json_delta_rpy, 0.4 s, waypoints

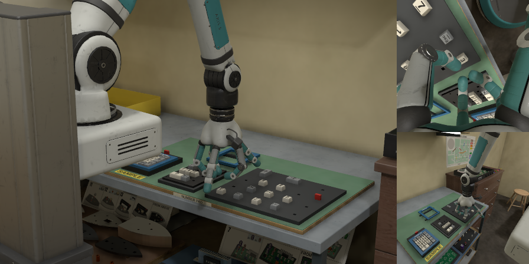R 471 17 62, 0 1 -100, -15 99 1, 20, tips 0 -18 133, 113 -37 129, 11 14 132, -11 15 133, -111 -36 131. Base. Camera -658 -990 640, 69 66 -29, 69 -72 0

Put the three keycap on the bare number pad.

{"arm": {"position": {"x": 0.2, "y": 0.7, "z": -35.6}, "rotation": {"roll": -0.2, "pitch": 0.0, "yaw": -0.2}, "thumb": {"thumb_x": 0.0, "thumb_y": -0.1, "thumb_z": 0.0}, "index": {"index_x": -0.3, "index_y": 0.1, "index_z": 0.1}, "middle": {"middle_x": -0.5, "middle_y": -0.2, "middle_z": 0.2}, "ring": {"ring_x": 0.1, "ring_y": -0.1, "ring_z": 0.0}, "little": {"little_x": -2.5, "little_y": -0.7, "little_z": -2.5}}, "base": {"forward": 0.0, "left": 0.2, "turn_left": 0.0}}
